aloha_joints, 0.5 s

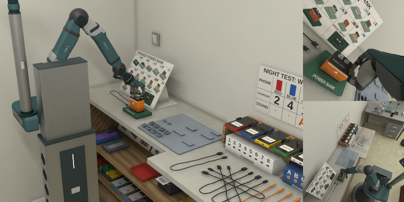R joints 98 22 129 -10 -8, -1 -485 103, -9 -4 -100, -4 -100 4, 0, tips 19 35 106, 19 54 109, 7 45 65. Torso joints 665. Base. Camera -1819 604 960, 78 -50 -38, -54 -84 0
[1.717, 0.386, 2.246, -0.180, -0.135, 0.00, 0.019, 0.035, 0.106, 0.019, 0.054, 0.109, 0.007, 0.045, 0.065, 0.665, 0.000, 0.000, 0.000]

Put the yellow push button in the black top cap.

[1.717, 0.388, 2.223, -0.124, -0.140, 0.00, 0.019, 0.039, 0.104, 0.019, 0.051, 0.107, 0.007, 0.045, 0.065, 0.665, 0.000, 0.000, 0.000]
